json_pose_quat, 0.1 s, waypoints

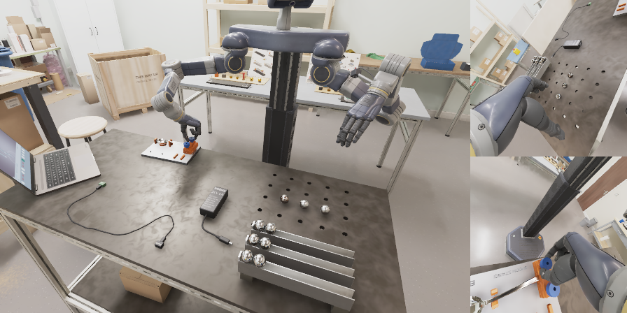R 370 -293 62, -1 0 -100, -82 57 1, 13, tips 14 24 124, 16 60 125, 7 44 72, -10 40 64, -21 39 58. L 402 358 243, 0 0 -100, -87 49 0, 96, tips 15 12 123, 21 -106 124, 4 -106 125, -13 -107 122, -28 -104 102. Base. Camera 1225 306 645, -76 -34 -56, -41 91 1
{"right": {"position": [0.370, -0.293, 0.062], "rotation": [0.002, 0.466, -0.885, -0.002], "gripper": 0.013, "thumb": [0.014, 0.024, 0.124], "index": [0.016, 0.060, 0.125], "middle": [0.007, 0.044, 0.072], "ring": [-0.010, 0.040, 0.064], "little": [-0.021, 0.039, 0.058]}, "left": {"position": [0.402, 0.358, 0.243], "rotation": [0.002, -0.506, 0.863, 0.001], "gripper": 0.096, "thumb": [0.015, 0.012, 0.123], "index": [0.021, -0.106, 0.124], "middle": [0.004, -0.106, 0.125], "ring": [-0.013, -0.107, 0.122], "little": [-0.028, -0.104, 0.102]}, "base": [0.000, 0.000, 0.000]}

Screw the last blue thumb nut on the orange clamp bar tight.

{"right": {"position": [0.372, -0.294, 0.063], "rotation": [0.001, 0.463, -0.886, -0.005], "gripper": 0.000, "thumb": [0.019, 0.058, 0.111], "index": [0.022, 0.029, 0.109], "middle": [0.007, 0.044, 0.068], "ring": [-0.010, 0.040, 0.061], "little": [-0.021, 0.040, 0.055]}}
